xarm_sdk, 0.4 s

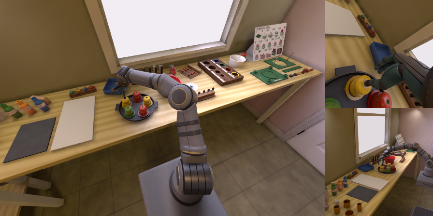R 631 160 99, 0 0 -100, 95 30 0, 26, tips 13 20 104, 20 59 105, 5 59 105. Base. Camera 11 130 613, 61 -24 -76, -36 -93 0
arm.set_servo_cartesian([631.0, 160.4, 98.8, -179.9, 0.0, 107.4])
arm.set_gripper_position(278)
arm.move_thumb(12.8, 20.1, 104.3)
arm.move_index(20.3, 59.2, 105.1)
arm.move_middle(4.9, 58.8, 105.0)
base.move(0.0, 0.0, 0.0)

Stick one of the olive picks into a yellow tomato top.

arm.set_servo_cartesian([623.6, 131.6, 125.0, -180.3, -0.1, 104.1])
arm.set_gripper_position(303)
arm.move_thumb(13.4, 17.6, 105.0)
arm.move_index(20.3, 59.2, 105.0)
arm.move_middle(4.9, 58.9, 105.0)
base.move(0.0, 0.1, 0.0)
